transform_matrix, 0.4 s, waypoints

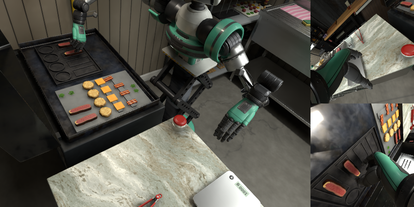R 485 -414 69, 39 -42 -82, 7 90 -43, 27, tips 15 17 125, 15 76 126, 6 44 74, -10 40 66, -22 39 59. L 322 495 194, 0 0 -100, -100 0 0, 96, tips 15 12 123, 21 -106 124, 4 -106 125, -13 -107 122, -28 -104 102. Base. Camera 943 668 848, -52 -46 -72, -76 64 14
right matrix: -0.917 0.073 0.391 0.485 -0.106 0.902 -0.418 -0.414 -0.383 -0.425 -0.820 0.069; gripper: 0.027; thumb: 0.015 0.017 0.125; index: 0.015 0.076 0.126; middle: 0.006 0.044 0.074; ring: -0.010 0.040 0.066; little: -0.022 0.039 0.059
left matrix: 0.000 -1.000 0.000 0.322 -1.000 0.000 0.000 0.495 0.000 0.000 -1.000 0.194; gripper: 0.096; thumb: 0.015 0.012 0.123; index: 0.021 -0.106 0.124; middle: 0.004 -0.106 0.125; ring: -0.013 -0.107 0.122; little: -0.028 -0.104 0.102
base: 0.000 0.000 0.000

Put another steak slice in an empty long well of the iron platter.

right matrix: -0.918 0.073 0.390 0.489 -0.107 0.901 -0.420 -0.405 -0.383 -0.427 -0.819 0.084; gripper: 0.028; index: 0.015 0.075 0.126; ring: -0.009 0.041 0.065; little: -0.021 0.039 0.059
